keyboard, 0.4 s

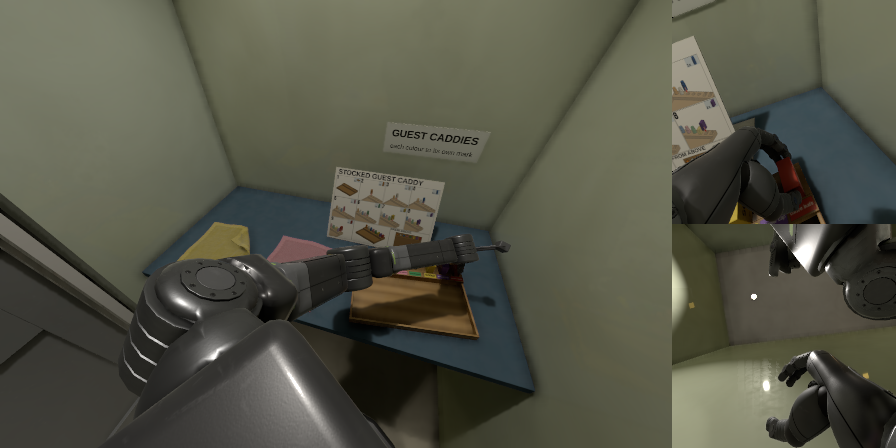R 362 246 -108, 68 -55 48, -54 -82 -17, 50, tips 15 14 124, 24 79 125, 6 80 125, -10 40 66, -22 39 59. L 415 618 473, 33 94 -5, -16 1 -99, 40, tips 15 -17 124, 24 -73 126, 7 -72 125, -10 -43 56, -22 -42 51. Base. Head 48 43. Camera 689, 0 68 74, 100 0 0

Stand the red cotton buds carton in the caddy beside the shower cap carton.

L> f5 x15
